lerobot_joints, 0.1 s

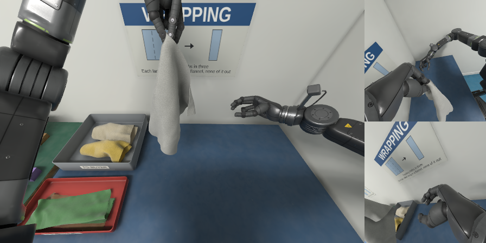R joints 78 79 -81 112 -35 21 -164, 470 -204 1091, 0 95 -31, 100 0 0, 31, tips 15 24 124, 24 70 125, 6 69 126, -10 41 66, -21 39 59. L joints 107 15 -47 62 114 -106 0, 424 30 1323, -36 -10 -93, -27 96 0, 0, tips 13 -44 125, 25 -48 125, 6 -51 126, -10 -43 56, -22 -42 51. Torso joints 300. Base. Head 0 42. Camera 93 -2 1395, 72 0 -70, 0 -100 0
{"right_j1.pos": 77.6, "right_j2.pos": 78.8, "right_j3.pos": -81.4, "right_j4.pos": 112.0, "right_j5.pos": -35.2, "right_j6.pos": 21.0, "right_j7.pos": -164.0, "right_grip.pos": 32, "right_thumb_x.pos": 14.9, "right_thumb_y.pos": 23.9, "right_thumb_z.pos": 124.0, "right_index_x.pos": 23.6, "right_index_y.pos": 69.7, "right_index_z.pos": 125.0, "right_middle_x.pos": 6.3, "right_middle_y.pos": 69.4, "right_middle_z.pos": 125.6, "right_ring_x.pos": -10.0, "right_ring_y.pos": 40.5, "right_ring_z.pos": 66.1, "right_little_x.pos": -21.4, "right_little_y.pos": 38.6, "right_little_z.pos": 59.2, "left_j1.pos": 107.0, "left_j2.pos": 15.2, "left_j3.pos": -46.8, "left_j4.pos": 61.7, "left_j5.pos": 114.0, "left_j6.pos": -106.2, "left_j7.pos": 0.1, "left_grip.pos": 0, "left_thumb_x.pos": 13.5, "left_thumb_y.pos": -43.6, "left_thumb_z.pos": 124.6, "left_index_x.pos": 24.8, "left_index_y.pos": -47.8, "left_index_z.pos": 124.9, "left_middle_x.pos": 5.9, "left_middle_y.pos": -51.3, "left_middle_z.pos": 125.8, "left_ring_x.pos": -10.4, "left_ring_y.pos": -42.9, "left_ring_z.pos": 55.8, "left_little_x.pos": -22.0, "left_little_y.pos": -41.8, "left_little_z.pos": 50.9, "t1.pos": 300.0, "forward.pos": 0.0, "left.pos": 0.0, "turn_left.pos": 0.0, "pan.pos": 0.1, "tilt.pos": 42.0}

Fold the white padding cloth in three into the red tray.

{"right_j1.pos": 77.6, "right_j2.pos": 78.8, "right_j3.pos": -81.4, "right_j4.pos": 112.0, "right_j5.pos": -35.2, "right_j6.pos": 21.0, "right_j7.pos": -164.0, "right_grip.pos": 32, "right_thumb_x.pos": 15.3, "right_thumb_y.pos": 24.0, "right_thumb_z.pos": 123.8, "right_index_x.pos": 23.8, "right_index_y.pos": 70.1, "right_index_z.pos": 125.0, "right_middle_x.pos": 6.3, "right_middle_y.pos": 69.4, "right_middle_z.pos": 125.6, "right_ring_x.pos": -10.0, "right_ring_y.pos": 40.5, "right_ring_z.pos": 66.3, "right_little_x.pos": -20.7, "right_little_y.pos": 38.7, "right_little_z.pos": 58.6, "left_j1.pos": 107.0, "left_j2.pos": 15.1, "left_j3.pos": -46.8, "left_j4.pos": 61.7, "left_j5.pos": 114.0, "left_j6.pos": -106.2, "left_j7.pos": 0.0, "left_grip.pos": 0, "left_thumb_x.pos": 20.6, "left_thumb_y.pos": -83.2, "left_thumb_z.pos": 102.0, "left_index_x.pos": 17.2, "left_index_y.pos": -30.6, "left_index_z.pos": 116.3, "left_middle_x.pos": 4.3, "left_middle_y.pos": -31.9, "left_middle_z.pos": 113.6, "left_ring_x.pos": -10.6, "left_ring_y.pos": -42.6, "left_ring_z.pos": 55.8, "left_little_x.pos": -21.5, "left_little_y.pos": -41.7, "left_little_z.pos": 51.1, "t1.pos": 300.0, "forward.pos": 0.0, "left.pos": 0.0, "turn_left.pos": 0.0, "pan.pos": 0.1, "tilt.pos": 42.0}
